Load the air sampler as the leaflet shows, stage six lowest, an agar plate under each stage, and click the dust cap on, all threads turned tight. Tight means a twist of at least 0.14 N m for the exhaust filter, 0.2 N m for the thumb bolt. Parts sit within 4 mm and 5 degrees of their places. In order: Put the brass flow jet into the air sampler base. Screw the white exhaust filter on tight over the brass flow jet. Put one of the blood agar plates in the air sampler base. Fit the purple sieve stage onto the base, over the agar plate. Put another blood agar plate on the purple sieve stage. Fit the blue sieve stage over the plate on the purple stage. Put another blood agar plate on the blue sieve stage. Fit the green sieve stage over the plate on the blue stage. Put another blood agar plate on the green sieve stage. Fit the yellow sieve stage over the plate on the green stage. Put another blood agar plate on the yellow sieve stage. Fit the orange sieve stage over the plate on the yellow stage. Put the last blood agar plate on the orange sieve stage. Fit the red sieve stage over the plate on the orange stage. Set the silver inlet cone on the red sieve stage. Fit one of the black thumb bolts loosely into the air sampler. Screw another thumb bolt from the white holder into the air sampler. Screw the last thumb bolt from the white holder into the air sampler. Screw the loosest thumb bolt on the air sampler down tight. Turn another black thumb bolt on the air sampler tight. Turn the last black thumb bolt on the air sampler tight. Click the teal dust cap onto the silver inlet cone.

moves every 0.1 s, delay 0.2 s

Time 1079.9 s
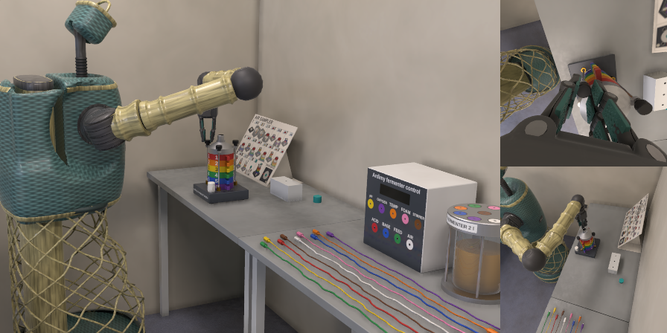C513 R461633936500600499599500484022e500563823

R500500500500551500500
R500500500500551500500e493484501
R500500500500551500500
R500500500500552501500e492483502
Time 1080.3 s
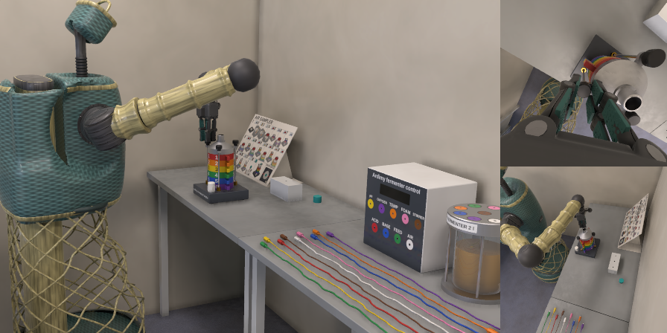C513 R461633936500600499559499419022e497556823

R500500500500553500500e493484502
R500500500500554500500
R500500500500554500500e489480503
R500500500499553500500e489481503
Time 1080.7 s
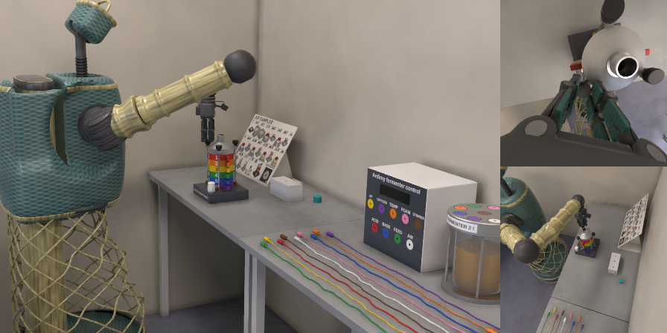C513 R461633936500600499484499401022e494549824

R500500500500546500500e489482504
R499500500500527500500
hold
hold
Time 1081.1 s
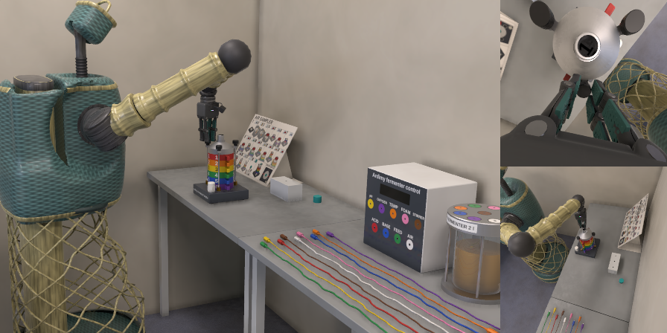C513 R461633936500600499423500437022e489540824

R500500500500500500510
R500500500500500500508
hold
R499500501
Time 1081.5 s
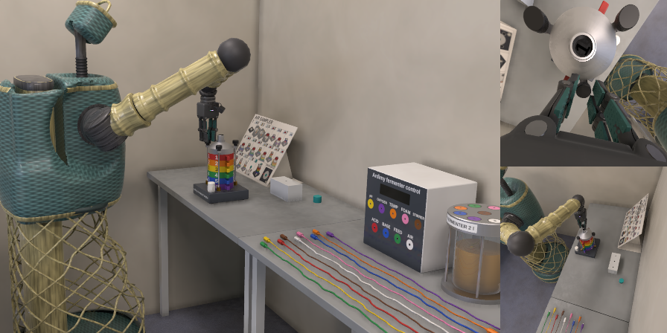C513 R461633936500600499421500439032e489539825

R499500501500499500500
R500499500500484500500e505509499
R500498500500462500500
R500499500500451500500e510519499
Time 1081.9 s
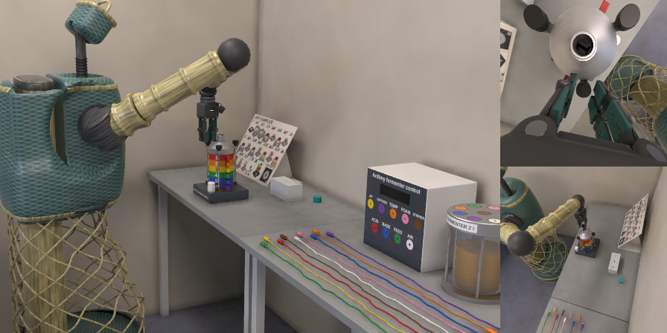C513 R461633936500600499423500436030e489539825

R500499500500448500500e511522498
R500500500500447500500e511522498
R500500500500447500500e509519500
R500500500500448499500e508518500
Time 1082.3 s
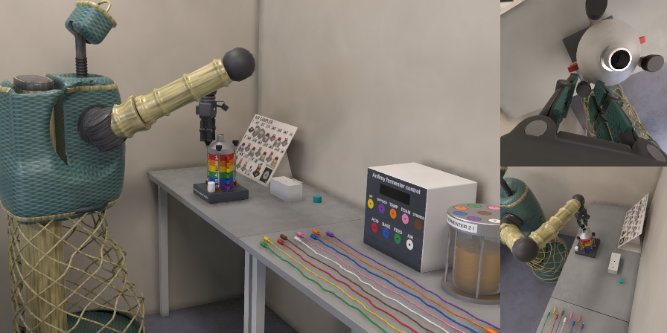C513 R461633936500600499486499401030e493547823

R500500500500448499500e508518500
R500501500500447500500e508519500
R500500501500447500500
R499500501500448500500e506516501
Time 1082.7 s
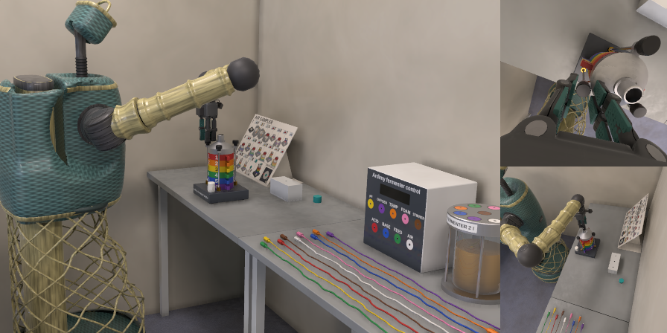C513 R461633936500600499561499421030e497555823

R499500500500448500500e506518502
R500501500500447500500e506518501
R500500500500447500500
R500500500500448500500e504514501
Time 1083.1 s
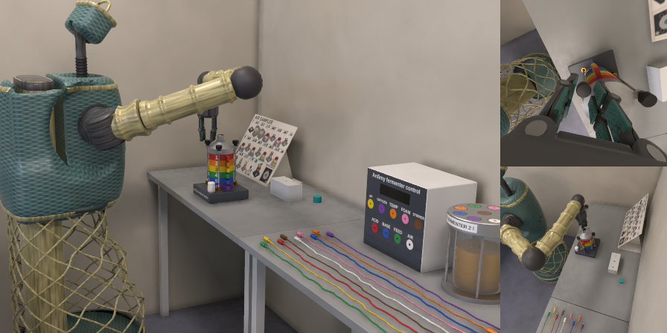C513 R461633936500600499599500489030e500562823

R500499500500448499500e505516501
R500500500500448499500
R500500500500448500500e504514501
R499500500500448500500
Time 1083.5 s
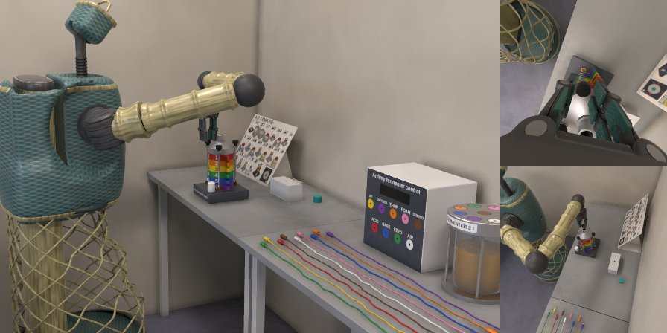C513 R461633936500600499577500564030e502569823

R500500500500449500500e503513502
R500500500500450500500e503513502
R500500501500450500500e503514503
R500500500500450500500e503513501
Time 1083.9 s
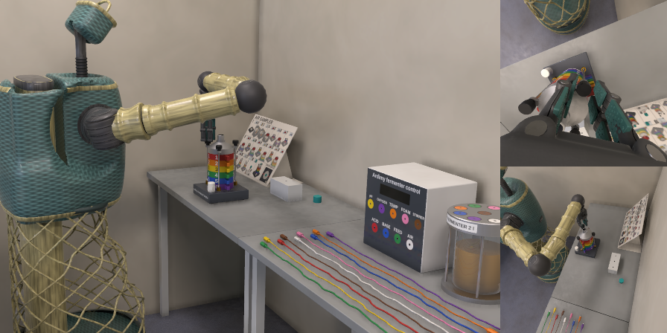C513 R461633936500600499510501600030e503574824

R499500500500450500500e503513501
R499500500500450500500
R500500501500450499500e502510502
R500500501500450499500
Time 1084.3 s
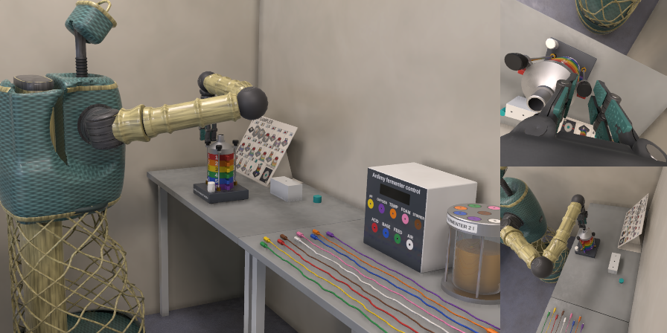C513 R461633936500600499438500579030e505580824

R500500500500450500500e502511501
R500500500500456500500
R500501500500475500500e501507501
R499501500
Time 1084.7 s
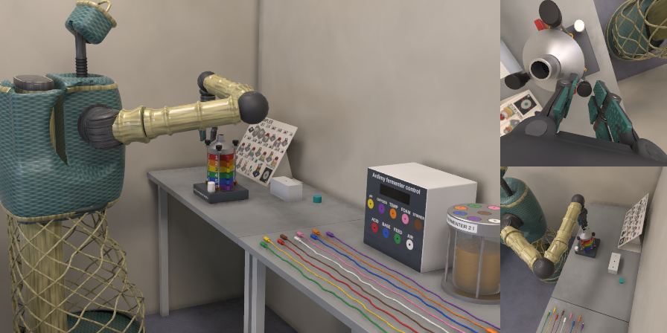C513 R461633936500600499401500515030e506584825

hold
R500500500
R500500500500500500484
hold
hold
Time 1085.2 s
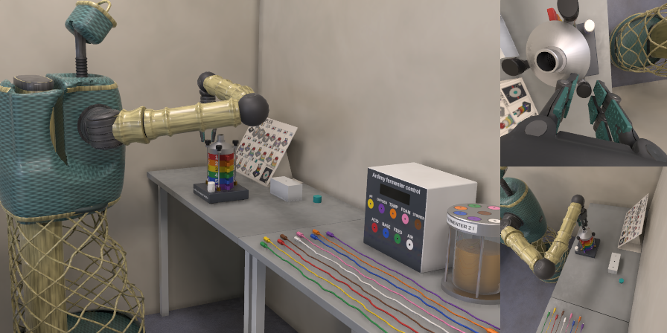C513 R461633936500600499400500502030e506586825

hold
R501499500500501500500
R501499500500515500500
R501499500500536500500e499494499
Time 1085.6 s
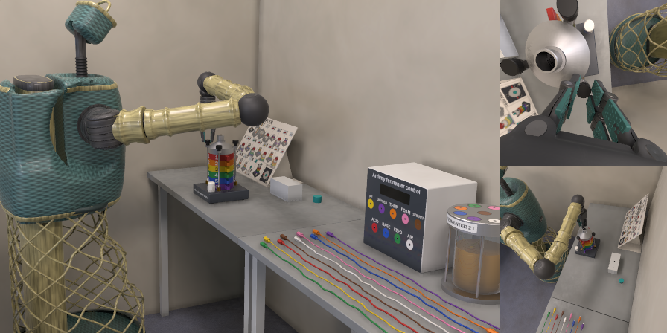C513 R461633936500600499400500502023e506586825

R501499500500547500500
R501499500500550500500e498490499
R501499500499551500500
R501499500499551500500e498488499
